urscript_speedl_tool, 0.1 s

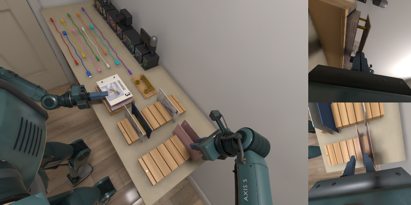R 228 524 161, -23 94 26, 82 4 57, 26. L -135 581 379, 97 -2 25, -3 -100 3, 1. Base. Camera 665, 12 85 52, 99 -14 0

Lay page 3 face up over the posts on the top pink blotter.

speedl(in_tool([-0.018, 0.000, -0.002, -0.12, -0.04, -0.05]), a=5) # right
rq_move(195) # right
speedl(in_tool([0.000, 0.000, 0.000, 0.00, 0.00, 0.00]), a=5) # left
rq_move(255) # left
set_base([0.000, 0.000, 0.00])
